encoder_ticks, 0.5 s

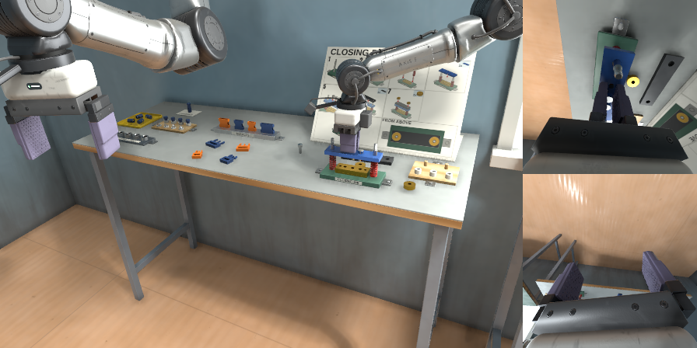R joints 29 -10 16 88 -18 -113 -17, 547 -257 1118, 0 0 -100, 0 -100 0, 94. L joints -5 36 -84 110 -2 -74 -25, 45 121 889, 2 -1 -100, -94 35 -2, 12. Torso joints 643. Base. Camera 968 80 1304, -87 -18 -47, -16 98 -8
2379,1929,2234,3047,1840,764,1854,94,1996,2454,1092,3304,2023,1211,1769,12,643,0,0,2048

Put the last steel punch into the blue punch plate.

2379,1929,2234,3047,1840,764,1854,94,1995,2452,1092,3301,2017,1211,1771,25,643,0,0,2048
